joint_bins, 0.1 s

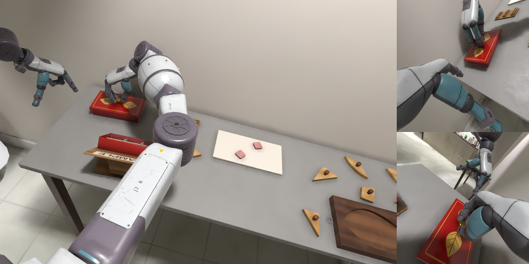R joints 124 -5 -91 48 126 -75 -71, 781 294 68, -3 2 -100, -48 88 3, 7, tips 24 43 153, 35 73 155, 9 68 153. L joints 36 98 -6 115 86 -48 15, 638 496 80, -7 2 -100, -97 22 7, 105, tips 70 38 134, 34 -130 154, 8 -44 91. Torso joints 288. Base. Camera 192 -356 802, 64 27 -72, 52 -84 14

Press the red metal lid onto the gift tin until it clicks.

128 128 128 128 128 128 128 0 126 103 139 131 141 133 129 139 134 128 128 128 128 128 128 128 225 128 128 128 128 128 128 128 128 128 128 128 128 128
